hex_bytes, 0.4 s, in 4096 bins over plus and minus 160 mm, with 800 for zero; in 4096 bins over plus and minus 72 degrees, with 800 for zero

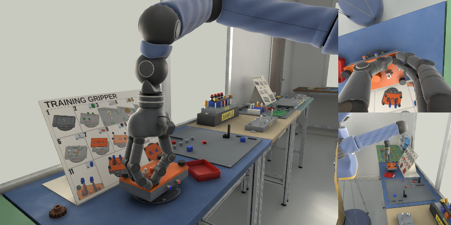R -50 264 528, -4 100 -2, -83 -4 -55, 8, tips 0 -16 176, 15 12 177, -15 16 179. Base. Camera 342, 0 19 98, 100 1 0

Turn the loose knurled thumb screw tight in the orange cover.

800800800800800800E3D8006BF8778008B983980093886B800800800
